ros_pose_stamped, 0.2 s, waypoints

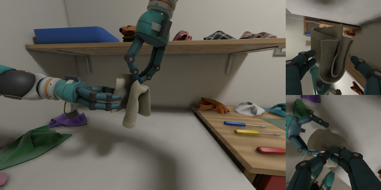R 473 26 1054, 7 30 -95, 57 -79 -21, 0, tips 0 -13 144, 12 1 145, -12 -1 145. L 471 99 997, 21 -96 -18, 98 22 -1, 84, tips 0 51 146, 12 -50 147, -12 -50 147. Base. Head 3 17. Camera 201 5 1085, 95 5 -30, 5 -100 0
right_pose: {position: {x: 0.4726, y: 0.0262, z: 1.0544}, orientation: {x: -0.944, y: -0.290, z: -0.077, w: 0.136}}
right_gripper: {position: 0.0000}
right_thumb: {thumb_x: 0.0000, thumb_y: -0.0131, thumb_z: 0.1442}
right_index: {index_x: 0.0115, index_y: 0.0011, index_z: 0.1450}
right_middle: {middle_x: -0.0115, middle_y: -0.0010, middle_z: 0.1449}
left_pose: {position: {x: 0.4715, y: 0.0991, z: 0.9973}, orientation: {x: 0.477, y: 0.600, z: -0.405, w: 0.498}}
left_gripper: {position: 0.0840}
left_thumb: {thumb_x: 0.0000, thumb_y: 0.0509, thumb_z: 0.1458}
left_index: {index_x: 0.0115, index_y: -0.0505, index_z: 0.1467}
left_middle: {middle_x: -0.0115, middle_y: -0.0500, middle_z: 0.1466}
base: {forward: 0.0000, left: 0.0000, turn_left: 0.000}
head: {pan: 0.052, tilt: 0.300}

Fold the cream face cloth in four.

right_pose: {position: {x: 0.4717, y: 0.0258, z: 1.0540}, orientation: {x: -0.944, y: -0.289, z: -0.077, w: 0.136}}
right_thumb: {thumb_x: 0.0000, thumb_y: 0.0163, thumb_z: 0.1262}
right_index: {index_x: 0.0115, index_y: -0.0212, index_z: 0.1309}
right_middle: {middle_x: -0.0115, middle_y: -0.0222, middle_z: 0.1312}
left_pose: {position: {x: 0.4712, y: 0.0988, z: 0.9976}, orientation: {x: 0.479, y: 0.599, z: -0.403, w: 0.499}}
left_gripper: {position: 0.0641}
left_thumb: {thumb_x: 0.0000, thumb_y: 0.0422, thumb_z: 0.1458}
left_index: {index_x: 0.0115, index_y: -0.0385, index_z: 0.1467}
left_middle: {middle_x: -0.0115, middle_y: -0.0380, middle_z: 0.1466}
base: {forward: 0.0007, left: 0.0003, turn_left: 0.000}
head: {pan: 0.054, tilt: 0.301}
